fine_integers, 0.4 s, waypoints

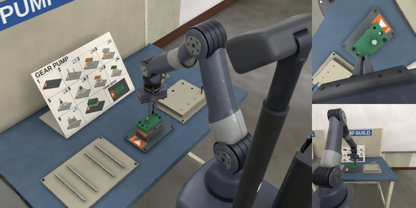R 481 -62 97, 0 -1 -100, 45 89 -1, 8. Base. Camera -222 700 1081, 49 -55 -67, -74 -68 2
48071,-6183,9720,-7276,-30538,100,848,0,0,0

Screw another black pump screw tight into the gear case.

48069,-6227,9771,-19903,-24266,149,30,4,-7,-3
